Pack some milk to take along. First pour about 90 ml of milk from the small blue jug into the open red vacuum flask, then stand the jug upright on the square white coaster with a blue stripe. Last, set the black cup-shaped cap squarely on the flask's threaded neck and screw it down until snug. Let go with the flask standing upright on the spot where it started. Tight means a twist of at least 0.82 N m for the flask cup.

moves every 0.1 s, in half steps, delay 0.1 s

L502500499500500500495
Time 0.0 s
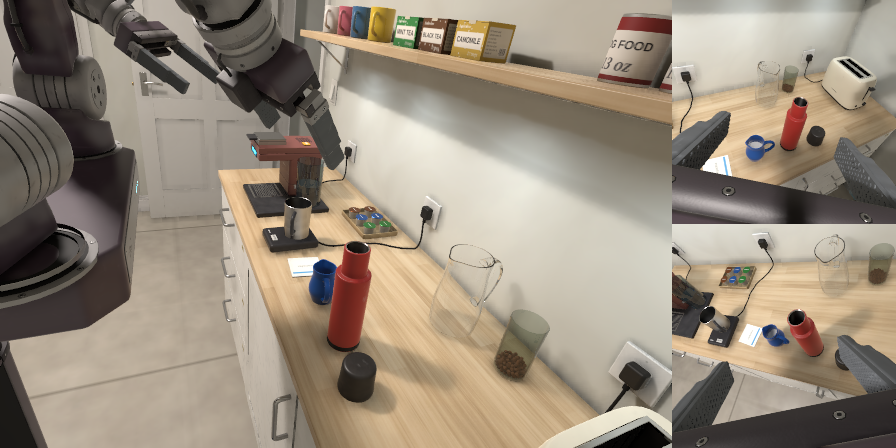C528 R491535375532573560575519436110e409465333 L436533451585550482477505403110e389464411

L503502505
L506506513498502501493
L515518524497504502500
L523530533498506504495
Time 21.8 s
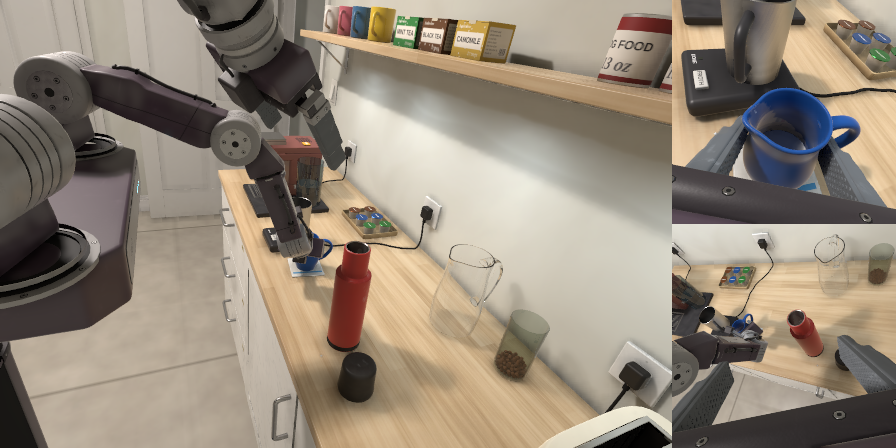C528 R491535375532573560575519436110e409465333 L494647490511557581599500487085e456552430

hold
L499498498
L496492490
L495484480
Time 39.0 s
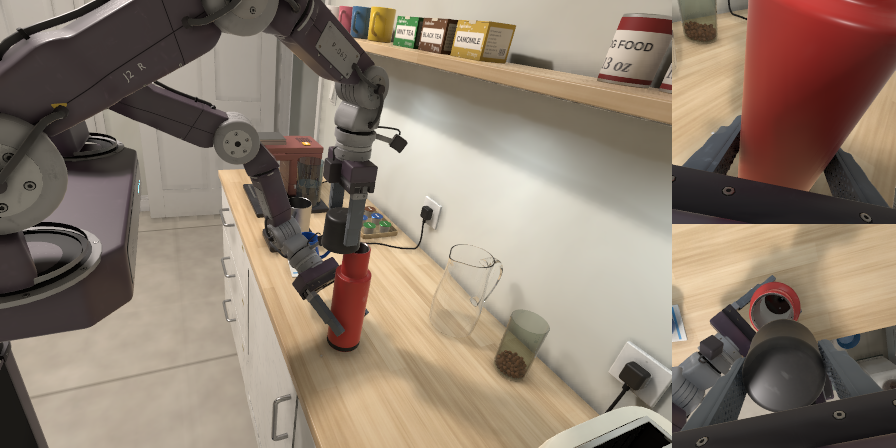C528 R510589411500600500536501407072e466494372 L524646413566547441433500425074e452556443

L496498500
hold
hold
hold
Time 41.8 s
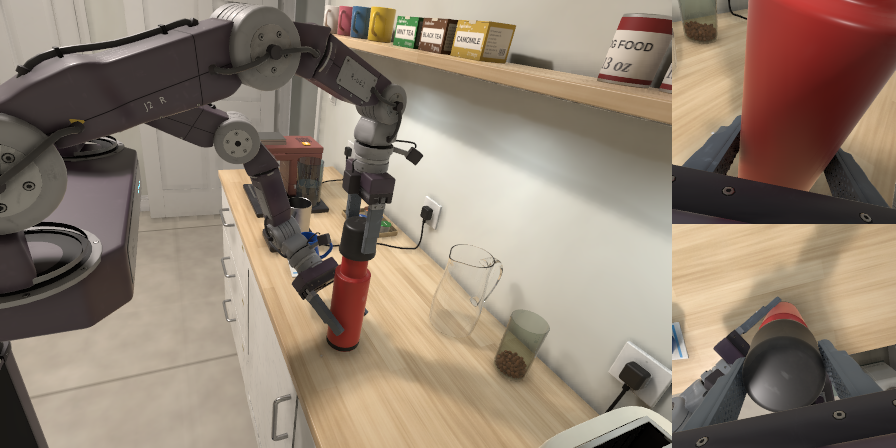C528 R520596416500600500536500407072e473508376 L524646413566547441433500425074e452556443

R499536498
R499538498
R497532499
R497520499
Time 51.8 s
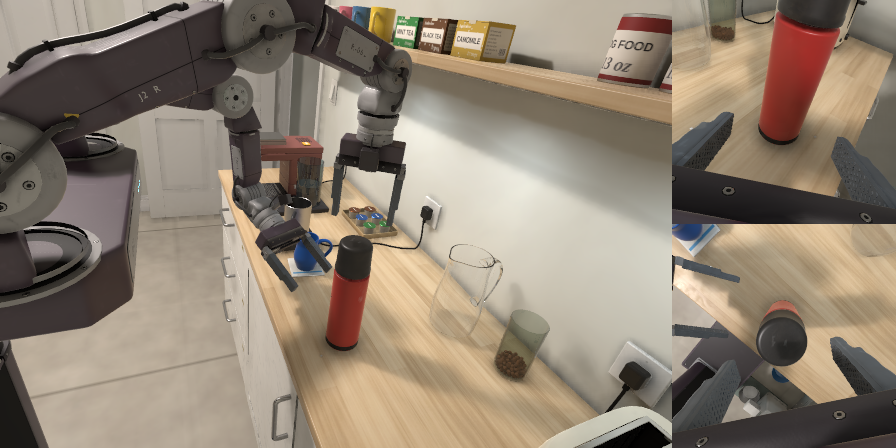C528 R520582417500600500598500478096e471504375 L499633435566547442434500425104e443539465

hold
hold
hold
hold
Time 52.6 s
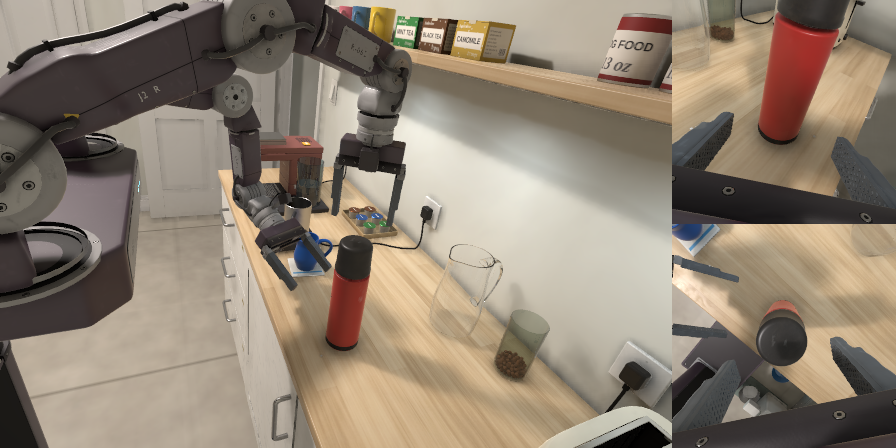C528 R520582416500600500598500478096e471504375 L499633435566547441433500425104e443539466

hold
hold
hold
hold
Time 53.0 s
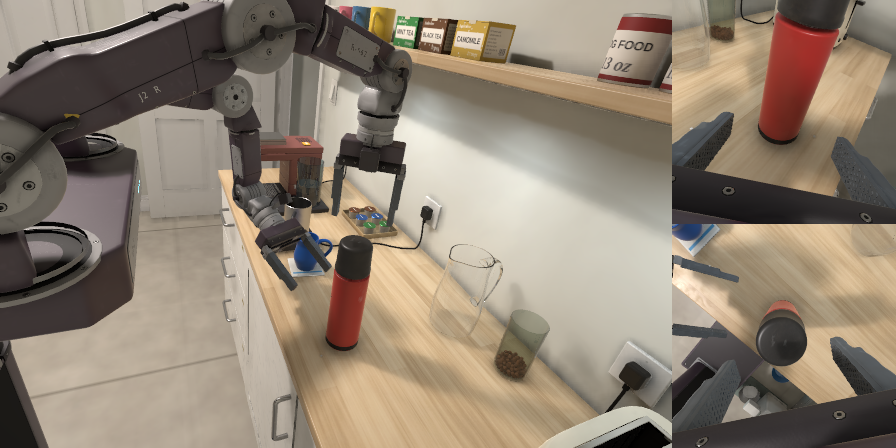C528 R520582416500600500598500478096e471504375 L499633435566547441433500425104e443539466

hold
hold
hold
hold
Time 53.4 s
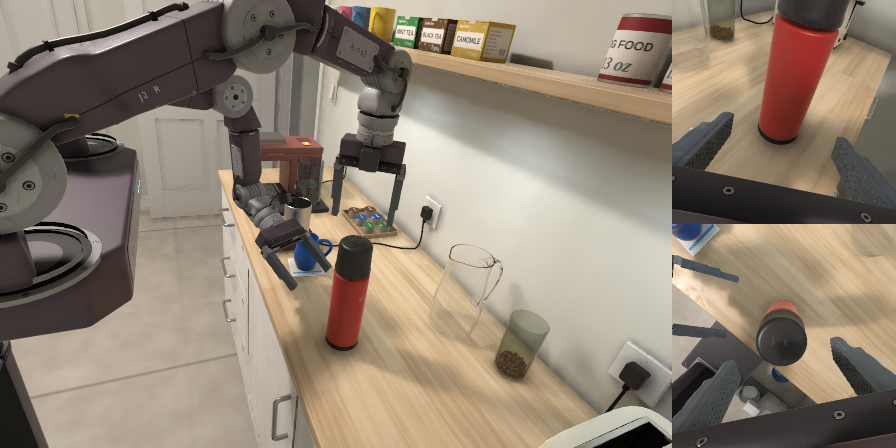C528 R520582416500600500598500478096e471504375 L499633435566547441433500425104e443539466

hold
hold
hold
hold
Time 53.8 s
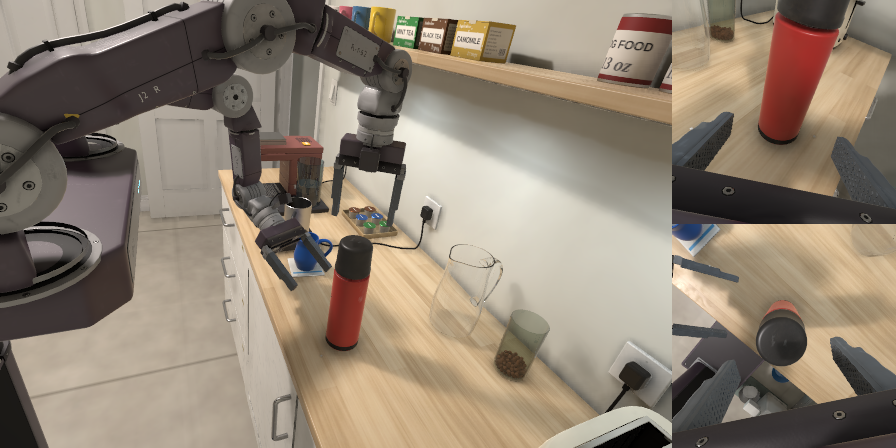C528 R520582416500600500598500478096e471504375 L499633435566547441433500425104e443539466

done
